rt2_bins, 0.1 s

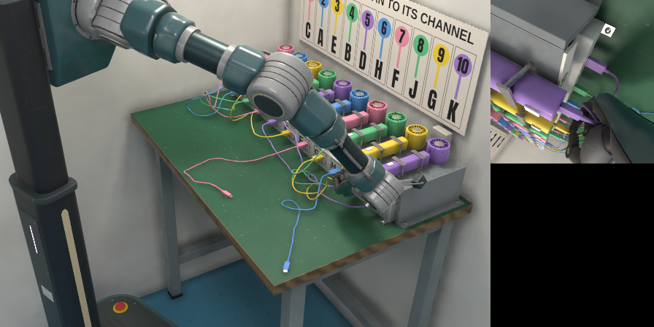R 426 -488 120, 60 77 21, 13 17 -98, 0, tips 15 41 107, 19 54 110, 7 45 63, -10 44 55, -22 42 51. Base. Camera -645 -1069 892, 64 54 -55, 65 -76 0

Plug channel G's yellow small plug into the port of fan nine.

0 129 127 128 128 128 128 255 128 128 128 128 128 128 128 128 128 128 128 128 128 128 128 128 128 128
